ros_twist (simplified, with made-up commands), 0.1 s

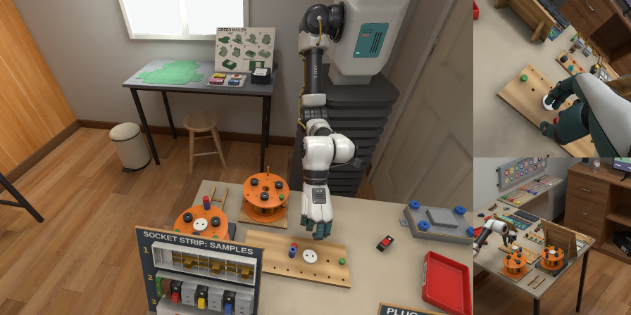R 579 -216 85, -1 0 -100, 100 2 -1, 27, tips 15 26 124, 24 68 125, 6 68 125, -10 40 66, -21 39 60. Base. Camera 978 -398 685, -76 -6 -65, -5 100 -4

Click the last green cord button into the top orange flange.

twist: {linear: {x: 0.130, y: 0.132, z: -0.078}, angular: {x: -0.04, y: 0.01, z: 0.26}}
gripper: {position: 0.027}
thumb: {thumb_x: 0.000, thumb_y: 0.000, thumb_z: 0.000}
index: {index_x: 0.000, index_y: 0.000, index_z: 0.000}
middle: {middle_x: 0.000, middle_y: 0.000, middle_z: 0.000}
ring: {ring_x: 0.000, ring_y: 0.000, ring_z: 0.000}
little: {little_x: 0.000, little_y: 0.000, little_z: 0.000}
cmd_vel: {linear: {x: 0.000, y: 0.000}, angular: {z: 0.00}}
